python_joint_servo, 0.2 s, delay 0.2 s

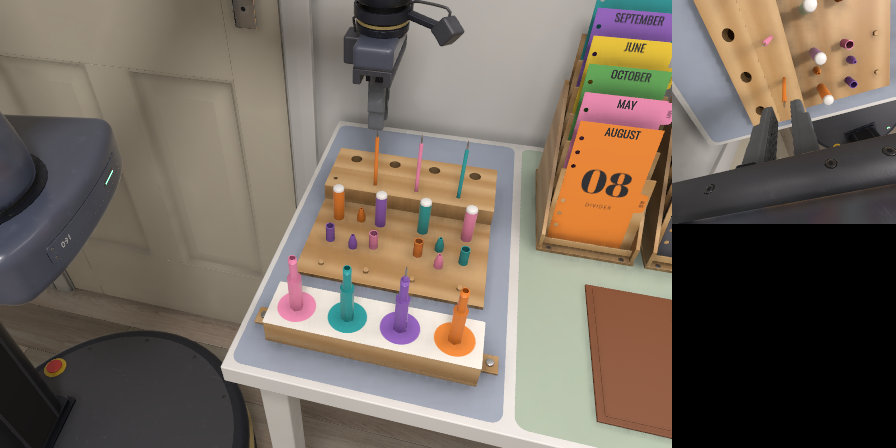R joints -23 47 78 0 56 33, 525 196 146, 0 0 -100, -17 -99 0, 16. Torso joints 545. Base. Camera 535 -436 537, -8 72 -69, 100 10 -2
arm.servo_j([-0.397, 0.818, 1.357, 0.001, 0.970, 0.567])
arm.gripper.move(0.016)
torso.move(0.545)
base.move(0.000, 0.000, 0.000)

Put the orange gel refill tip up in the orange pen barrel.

arm.servo_j([-0.397, 0.868, 1.366, 0.001, 0.912, 0.567])
